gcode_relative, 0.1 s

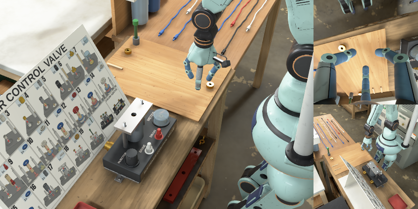R 300 21 115, 0 1 -100, 70 71 1, 50, tips 0 -33 146, 29 17 146, -28 16 147. Base. Camera -49 1047 1067, 31 -63 -71, -89 -45 1

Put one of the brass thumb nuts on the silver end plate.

G91 G1 X-2.3 Y-17.5 Z-9.3 A0.1 B-0.2 C2.5 S50.5
